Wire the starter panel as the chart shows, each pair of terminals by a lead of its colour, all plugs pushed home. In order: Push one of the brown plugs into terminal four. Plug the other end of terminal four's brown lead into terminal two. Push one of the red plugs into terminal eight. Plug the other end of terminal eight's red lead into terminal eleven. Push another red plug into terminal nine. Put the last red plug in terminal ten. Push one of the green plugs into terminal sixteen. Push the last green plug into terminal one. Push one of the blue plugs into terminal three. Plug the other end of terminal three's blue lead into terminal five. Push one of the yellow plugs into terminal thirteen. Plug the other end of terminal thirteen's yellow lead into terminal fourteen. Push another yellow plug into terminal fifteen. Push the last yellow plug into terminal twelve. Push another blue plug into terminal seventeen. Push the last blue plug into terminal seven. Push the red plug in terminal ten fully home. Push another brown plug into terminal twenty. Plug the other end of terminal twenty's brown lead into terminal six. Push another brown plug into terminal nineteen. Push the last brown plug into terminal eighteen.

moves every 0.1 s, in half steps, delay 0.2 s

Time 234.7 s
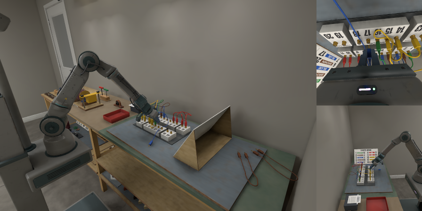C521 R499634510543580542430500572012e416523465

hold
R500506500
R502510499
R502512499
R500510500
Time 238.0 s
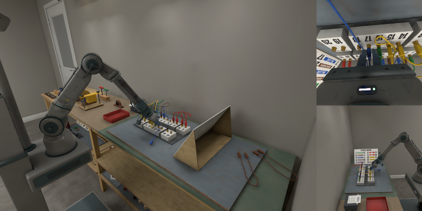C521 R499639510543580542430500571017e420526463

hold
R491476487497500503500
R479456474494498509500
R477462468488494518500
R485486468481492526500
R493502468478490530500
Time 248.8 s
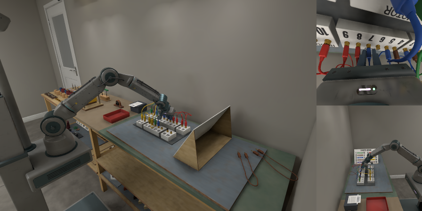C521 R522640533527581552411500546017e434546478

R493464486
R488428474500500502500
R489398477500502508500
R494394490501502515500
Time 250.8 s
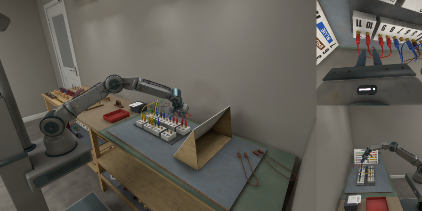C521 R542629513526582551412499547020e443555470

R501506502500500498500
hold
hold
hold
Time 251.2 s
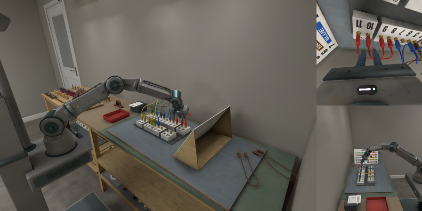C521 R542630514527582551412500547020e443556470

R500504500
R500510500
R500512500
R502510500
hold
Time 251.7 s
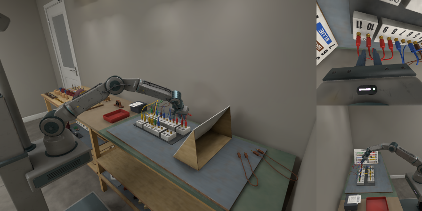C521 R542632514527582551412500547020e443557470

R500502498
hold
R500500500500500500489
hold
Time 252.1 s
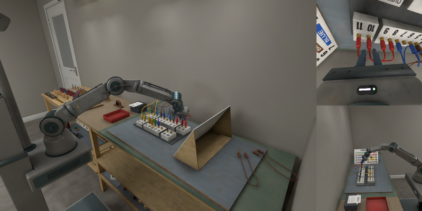C521 R542633513527582551412500547020e444557470

hold
hold
R498504500500500500492
R498512500
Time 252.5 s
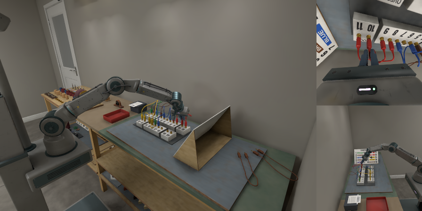C521 R543633514527581551412500547008e444557470

R500518500
R500528500
R500532500
hold
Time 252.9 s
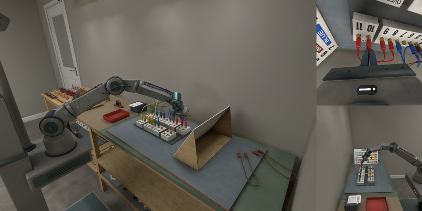C521 R542633514528581552412500547003e444557470

R500520498
R500506500
R500500500498500501517
R500498500
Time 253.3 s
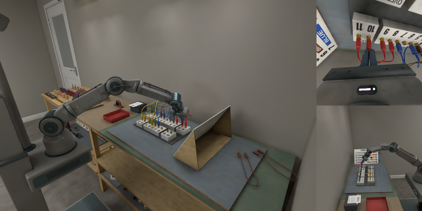C521 R542633514528581552412500547003e444557469

hold
hold
hold
hold
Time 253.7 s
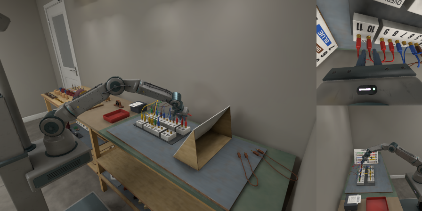C521 R542633513527581551412500547020e444557470

R487466485500502502500e485472503
R472432473499506504500
R448412475496516507500
R430420483495524513500
R419422495494530517500
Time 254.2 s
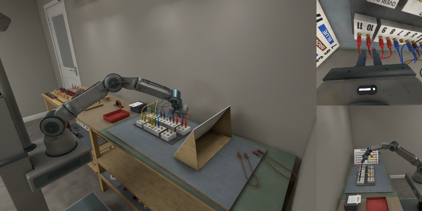C521 R538624510528582550413499550020e437546470

R415420494495532519500
R415422494495534519500
R415426494495534519500
R412430499495536519500
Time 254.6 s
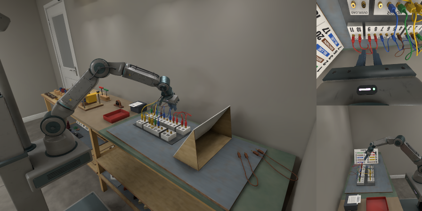C521 R522607508527587541427491567020e419529473

R406436504493536519500
R405446508494536517500
R405454512492536517500
R403464518490536518500
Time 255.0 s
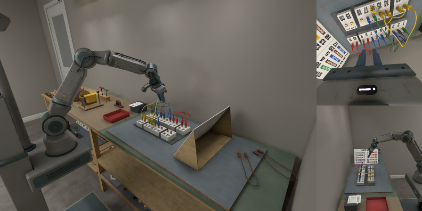C521 R503593508525592531448486584020e401517474

R402470524488534518500
R399478527488534518500
R396482529488534518500
R394486530487532520500
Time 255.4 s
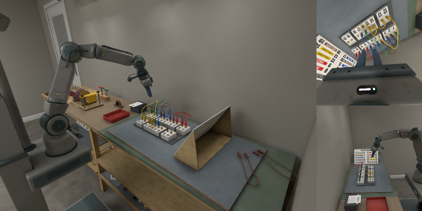C521 R482585512521596518472488595020e386511474

R392488532487530520500e455490498
R389492533490528518500
R387496535492524517500
R392502532492518515500
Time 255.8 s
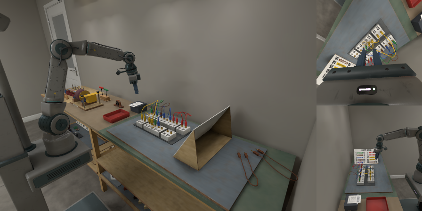C521 R460582518511599506497494600020e376509471

R400504530495512511500
R423504523496506507500
R445506516499504506500
R467506511499502504500
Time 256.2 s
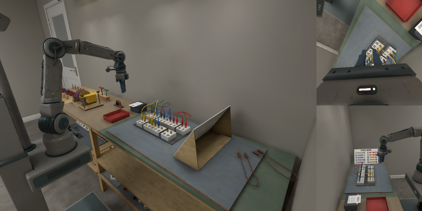C521 R437582525502600501509499600020e371507466

R478504507
R485502505
R489502502500500502500
R496500501
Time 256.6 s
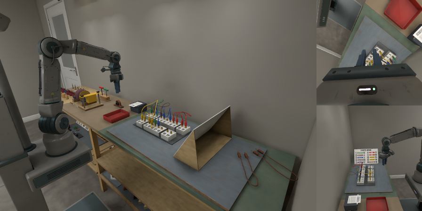C521 R430583527501600500510500599020e369506465

R498500501
hold
hold
hold
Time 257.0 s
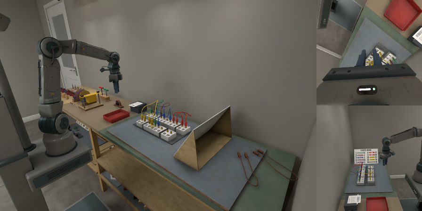C521 R429583527500600500510500599020e369506465

B500500499
B498500493
B496500483
B493500472
R500500498 B490500464
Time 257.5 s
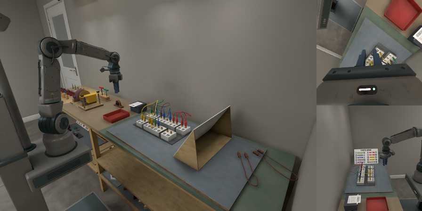C521 R430584525500600500512500599020e369506464

R500500498 B488500457
B486501449
B485501442
R500500498 B483501436
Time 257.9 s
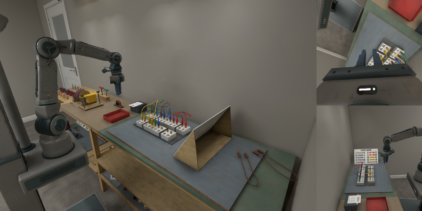C521 R437584511500600500524500597020e369506458

B481501432
B480501426
B479502421
R502500500 B478502417
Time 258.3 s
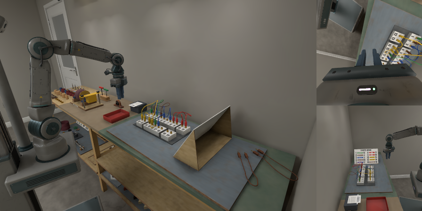C521 R444584487500600500543500590020e367506449

B477502416
B477502416
B477502416
B478502416
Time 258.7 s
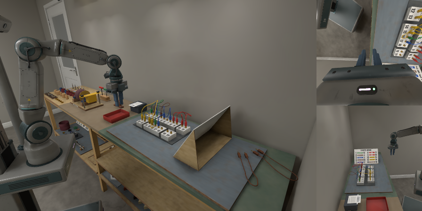C521 R447584457500600500564500577020e363506438

B478502418
B479502421
B479502426
B481502430
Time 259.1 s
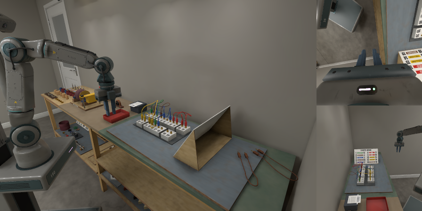C521 R442584426500600500581500559020e356506429

B482502435
B484502441
B486501448
B488501456
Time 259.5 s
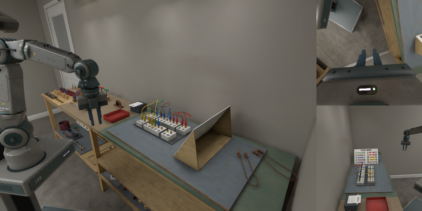C521 R432584403500600500591500542020e348506423

B490501463
R500500502 B492501470
B494501479
B497501488
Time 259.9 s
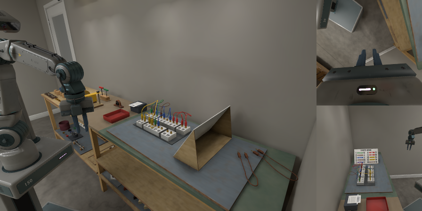C521 R425584391500600500595500531020e344506421

R501500502 B501501494
B507501490
B517500478
R501500496 B527500463
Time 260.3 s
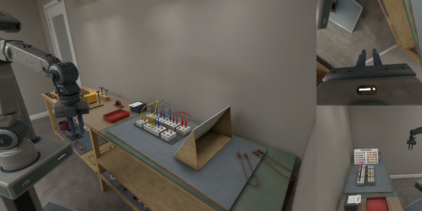C521 R424583389500600500596500529020e344506420

B537499449
B545498438
R500500498 B552497429
R501502496 B558496423
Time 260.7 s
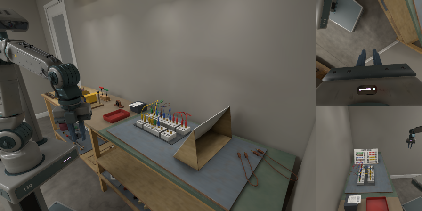C521 R432583371500600500598500518020e356506410

B562495418
B565494415
R499500498 B566493415
B565493417
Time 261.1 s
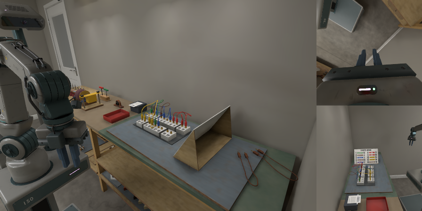C521 R440584333500600500600500496020e375506389

B563494422
B560494429
B555495436
B547496445
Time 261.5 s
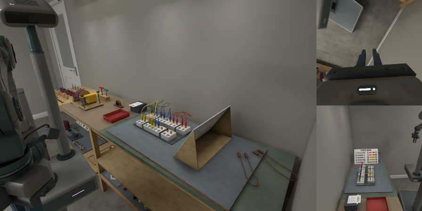C521 R439584293500600500596500472020e389506363

B539496457
R499498504 B530497467
R501498502 B521498479
B511498492
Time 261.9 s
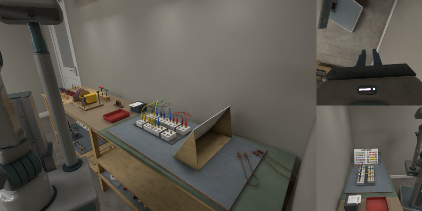C521 R433584268500600500591500458020e394506345

R501498504 B503498500
B501498505
R500500502 B504498510
B507498516
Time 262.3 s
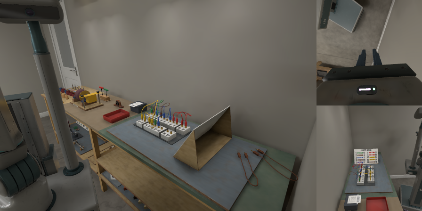C521 R435583266500600500591500458020e395506342

B510498525
B512498533
R502500500 B515499540
B517499548
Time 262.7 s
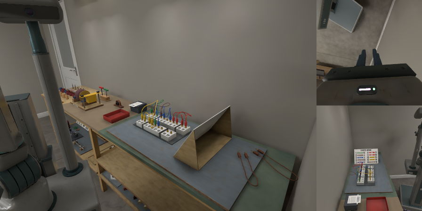C521 R442583266500600500593500462020e398506340

B519499554
B520500560
R500500500 B522500567
B525501572
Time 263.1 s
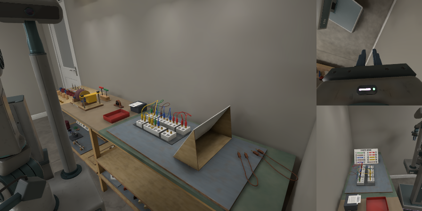C521 R458584268500600500597500474020e406506337

B527501576
B528501582
R500500502 B529502586
R500500502500498500500 B531503590
